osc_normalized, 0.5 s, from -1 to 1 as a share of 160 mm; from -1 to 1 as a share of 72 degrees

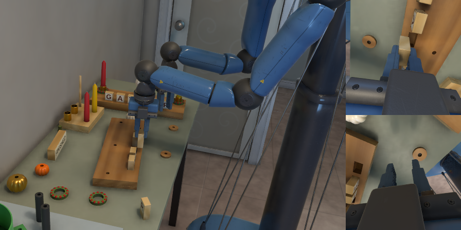R 388 -189 101, 0 0 -100, -91 -42 0, 33. L 503 25 107, 0 -1 -100, 98 -19 0, 19. Base. Camera 685 1208 803, -21 -86 -46, -98 18 11

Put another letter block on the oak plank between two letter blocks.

[0.000, 0.000, 0.000, 0.000, 0.000, 0.000, 0.31, 0.122, -0.024, -0.119, 0.000, -0.005, 0.000, 0.73, 0.000, 0.000, 0.000]
